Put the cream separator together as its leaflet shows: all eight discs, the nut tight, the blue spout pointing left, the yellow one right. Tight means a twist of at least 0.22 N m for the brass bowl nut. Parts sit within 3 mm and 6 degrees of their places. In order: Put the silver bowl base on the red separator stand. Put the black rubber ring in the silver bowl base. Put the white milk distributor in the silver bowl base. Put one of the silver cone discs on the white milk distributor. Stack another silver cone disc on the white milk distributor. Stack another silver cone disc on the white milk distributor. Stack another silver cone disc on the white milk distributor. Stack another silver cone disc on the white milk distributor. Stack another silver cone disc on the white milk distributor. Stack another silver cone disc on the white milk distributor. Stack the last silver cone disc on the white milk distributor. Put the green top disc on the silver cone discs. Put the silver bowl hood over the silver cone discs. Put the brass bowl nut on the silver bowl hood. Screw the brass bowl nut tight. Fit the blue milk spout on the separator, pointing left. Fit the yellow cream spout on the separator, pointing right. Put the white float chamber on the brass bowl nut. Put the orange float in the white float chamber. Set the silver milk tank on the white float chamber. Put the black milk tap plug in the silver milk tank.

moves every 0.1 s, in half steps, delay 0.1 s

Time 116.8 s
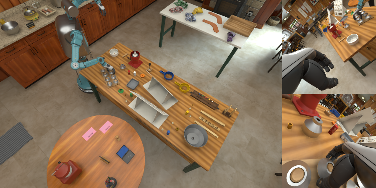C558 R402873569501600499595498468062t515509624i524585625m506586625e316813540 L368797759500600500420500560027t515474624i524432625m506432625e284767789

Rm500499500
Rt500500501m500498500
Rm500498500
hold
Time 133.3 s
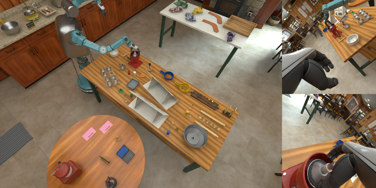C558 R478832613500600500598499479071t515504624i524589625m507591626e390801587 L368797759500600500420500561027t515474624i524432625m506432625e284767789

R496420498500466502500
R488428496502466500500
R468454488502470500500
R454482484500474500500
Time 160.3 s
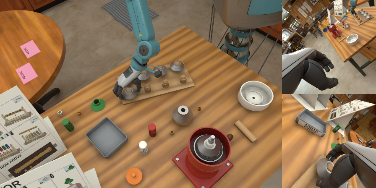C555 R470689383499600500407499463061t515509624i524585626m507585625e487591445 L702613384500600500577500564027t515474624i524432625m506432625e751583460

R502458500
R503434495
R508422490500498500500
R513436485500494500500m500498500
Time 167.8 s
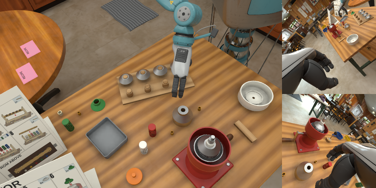C555 R520651364499600499468498405070t515504624i524589626m507589625e488579445 L702613384500600500577500564027t515474624i524432625m506432625e751583460

R467542596502498500500
R469544597500498500500
R469544597500498500500
R469546597502498500500
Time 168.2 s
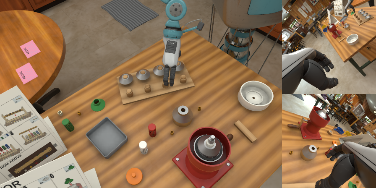C555 R513660383500600499470499405070t515504624i524589626m507589625e490564452 L702613384500600500577500564027t515474624i524432625m506432625e751583460

R469550596502498500500
R470552593502498500500
R472552584502496500500
R478550573
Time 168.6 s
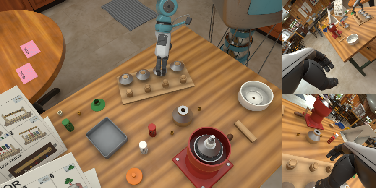C555 R507670403500600499471500404070t515504624i524589626m507589625e489563461 L702613384500600500577500564027t515474624i524432625m506432625e751583460

R486534546
R494514520
hold
hold
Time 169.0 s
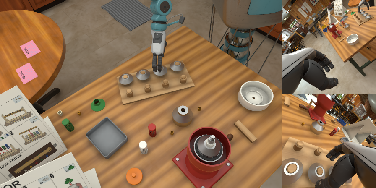C555 R504677413500600500472500404070t515504624i524589626m507589625e488566465 L702613384500600500577500564027t515474624i524432625m506432625e751583460

hold
R501520498498500500500
R505540497
R505552497498500500500
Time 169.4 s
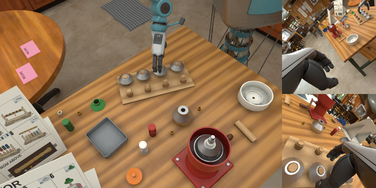C555 R505680413500600499472499404070t515504624i524589626m507589625e488568465 L702613384500600500577500564027t515474624i524432625m506432625e751583460

R504550499
R500538500499500502500
R500524500
R500510500
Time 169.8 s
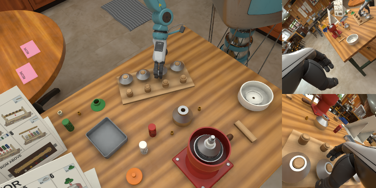C555 R505689413499600498472498404070t515504624i524589626m507589625e486577460 L702613384500600500577500564027t515474624i524432625m506432625e751583460

hold
hold
Rt500505500i500496500m500495500
hold
Ri500496500m500495500
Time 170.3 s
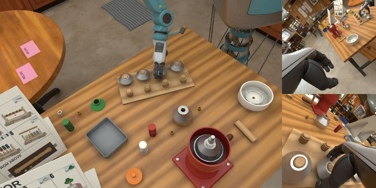C555 R505689413499600498472498404066t515506625i524588626m507587626e486578459 L702613384500600500577500564027t515474624i524432625m506432625e751583460

Rt500501500i499500500m500499500
Rt500501500i499500500
hold
Ri500499500m500499500
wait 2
Rt500502500
R500496500i500499500m500498500
R500478500
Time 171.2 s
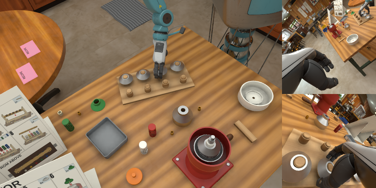C555 R505689413499600498472498404061t515509624i523585626m507585626e486578459 L702613384500600500577500564027t515474624i524432625m506432625e751583460

R500458500t500502500
R501434496i500499500
R502420491
R507434484500502498500
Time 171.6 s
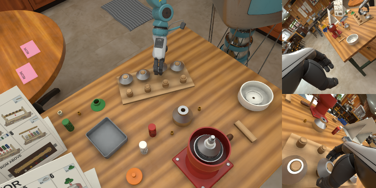C555 R505681413499600498472498404060t515509624i523584626m507584626e487571463 L702613384500600500577500564027t515474624i524432625m506432625e751583460

R509456475t500503500
R513466452500504500500
R519462430500508500500i500499500
R527460414500510500500
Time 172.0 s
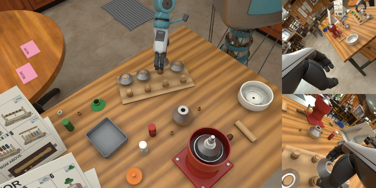C555 R507670407499600498471498404059t515509624i523584626m507584626e489563465 L702613384500600500577500564027t515474624i524432625m506432625e751583460

R529458405500510500500e501508451
R530458401500510500500e498520449
R530458401500510500500
R530458401500510500500
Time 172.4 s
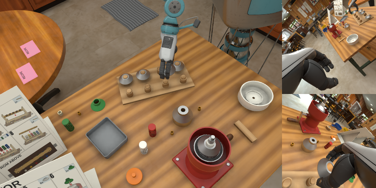C555 R512661387499600499464499407059t515510624i523583626m507584626e489564455 L702613384500600500577500564027t515474624i524432625m506432625e751583460

R530458401498510499500
R532458400498510499500
R530456401498510500500
R528458401500510500500
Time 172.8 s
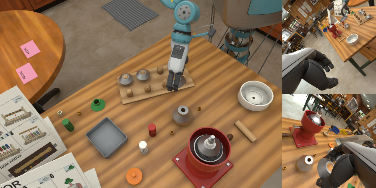C555 R519653366500600499457499410059t515510624i523583626m507584626e487582446 L702613384500600500577500564027t515474624i524432625m506432625e751583460

R528460401500510500500
R532458400500510500500
R532458400499510502500
R532458400499510502500
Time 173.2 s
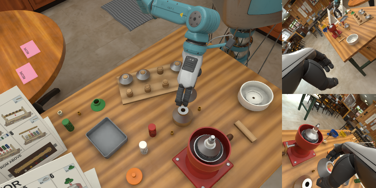C555 R525644346501600500450501413059t515510624i523583626m507584626e499612428 L702613384500600500577500564027t515474624i524432625m506432625e751583460

R530460401499512502500e579492406
R528466407497510503500
R522472419497508503500
R516478437497506503500
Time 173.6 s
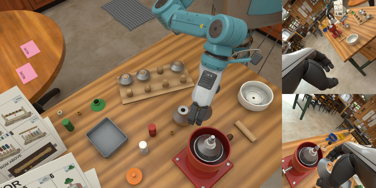C555 R531636326501600501444501417059t515510624i523583626m507584626e515613408 L702613384500600500577500564027t515474624i524432625m506432625e751583460

R511486450497506503500
R511498450497506503500
R514510445498506500500
R509530461498504500500
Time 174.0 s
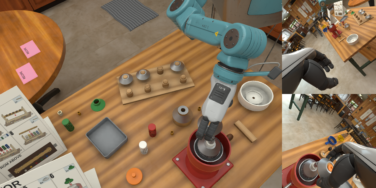C555 R535633314500600501441501419059t515510624i523583626m507584626e527609399 L702613384500600500577500564027t515474624i524432625m506432625e751583460

R502544483
R497534497
hold
hold
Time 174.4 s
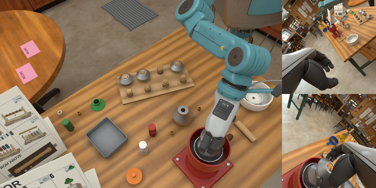C555 R536640309500600500439500420059t515510624i523583626m507584626e532610397 L702613384500600500577500564027t515474624i524432625m506432625e751583460

hold
hold
R498504500
R500508502
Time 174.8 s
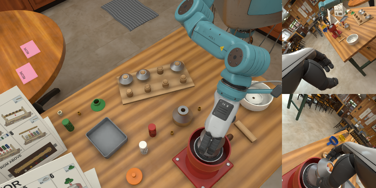C555 R536640309500600500439500420059t515510624i523583626m507584626e531610397 L702613384500600500577500564027t515474624i524432625m506432625e751583460

R500516502
R500524500
R500532500
R500536500
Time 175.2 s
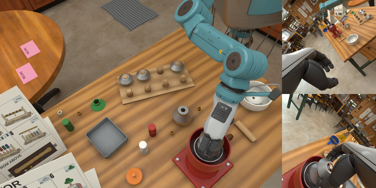C555 R536644309500600500439500420059t515510624i523583626m507584626e531611398 L702613384500600500577500564027t515474624i524432625m506432625e751583460

R500530500
R500518500
R500514500
R500514500
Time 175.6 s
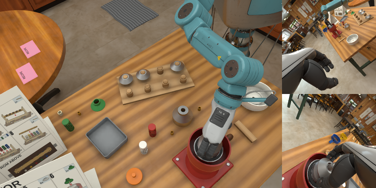C555 R536650309500600500439500420059t515510624i523583626m507584626e532614399 L702613384500600500577500564027t515474624i524432625m506432625e751583460

R500518500
R500518500t499502500
R500512500t500501500m500499500
Rt500499500i500501500m500501500
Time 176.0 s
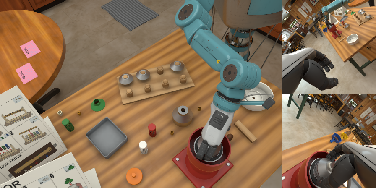C555 R536653309500600500439500420059t515509624i523583626m507584626e532615399 L702613384500600500577500564027t515474624i524432625m506432625e751583460

Rt500498500i500502500m500502500
Rt500498500i500503500m500502500
Rt500497500i500503500m500503500
Rt500497500i500504500m500504500
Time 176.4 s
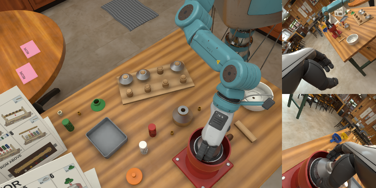C555 R536654309500600500439500420063t515508624i523585626m507586626e532616399 L702613384500600500577500564027t515474624i524432625m506432625e751583460

Rt500497500
hold
hold
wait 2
R500474500500488500500t500499500i500501500
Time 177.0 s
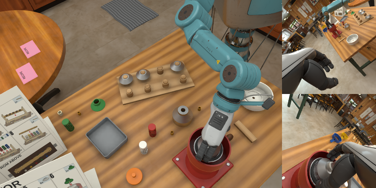C555 R536653309500600500439500420069t515505624i523589626m507590626e532616399 L702613384500600500577500564027t515474624i524432625m506432625e751583460

R500444500500476500500
R500424500500468500500
R500420502500464500500e474464502
R499426513500464500500e467468508
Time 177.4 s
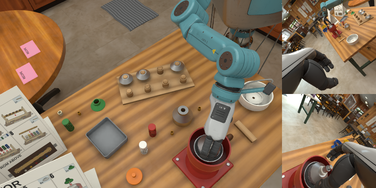C555 R536642309500600500454500411071t515504625i524589626m507590626e529612399 L702613384500600500577500564027t515474624i524432625m506432625e751583460

R495438524500466500500
R494466536502470500500
R494490546502474500500
R494508553500474500500
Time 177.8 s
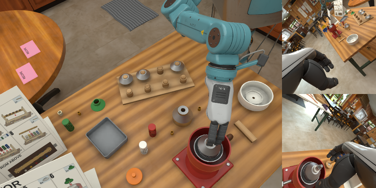C555 R535631315500600500477500403071t515504625i524590626m507590626e521608403 L702613384500600500577500564027t515474624i524432625m506432625e751583460

R493514557500474500500
R491520566501470498500
R489526575501464498500
R490530578502462500500
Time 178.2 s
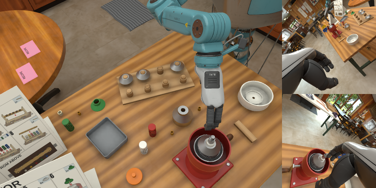C555 R534635328500600499498499400071t515504625i524590626m507590626e509611413 L702613384500600500577500564027t515474624i524432625m506432625e751583460

R490534578502462500500
R490534578502462500500
R490534578501462498500
R490534578501462498500e449426573
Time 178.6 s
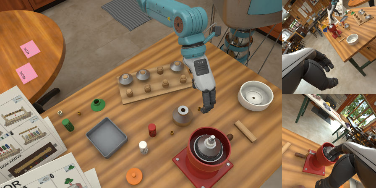C555 R532641344499600500526500403071t515504625i524590626m507590626e496609430 L702613384500600500577500564027t515474624i524432625m506432625e751583460

R491534578502462500500
R491534578502462500500
R491534578501460498500
R489534576500462498500
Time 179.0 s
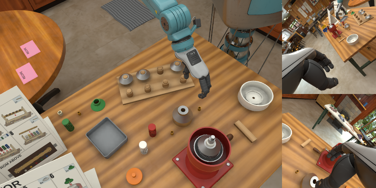C555 R530648361499600500552501415071t515504625i524590626m507590626e488589444 L702613384500600500577500564027t515474624i524432625m506432625e751583460

R487534575500464498500
R487534575500464500500
R489534576502462500500
R490534578502462500500
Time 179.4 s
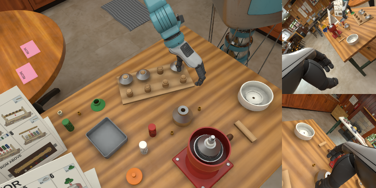C555 R528655377500600499573500432071t515504625i524590626m507590626e488573450 L702613384500600500577500564027t515474624i524432625m506432625e751583460

R490534578500460500500
R489534576500460500500
R491534576502460500500
R491534576502462500500
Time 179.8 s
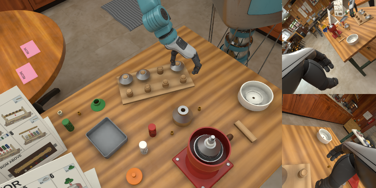C555 R526663393500600500589500455071t515504625i524590626m507590626e487572456 L702613384500600500577500564027t515474624i524432625m506432625e751583460

R491536576500462500500
R491540574500460502500
R490544570500462502500
R492542561500466500500
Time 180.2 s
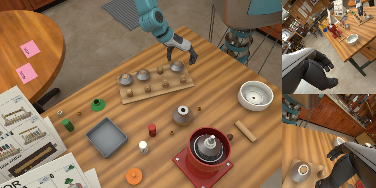C555 R525671409500600500598500481071t515504625i524590626m507590626e487573459 L702613384500600500577500564027t515474624i524432625m506432625e751583460

R493536551500472500500
R497522530502482501500
R498510511
hold
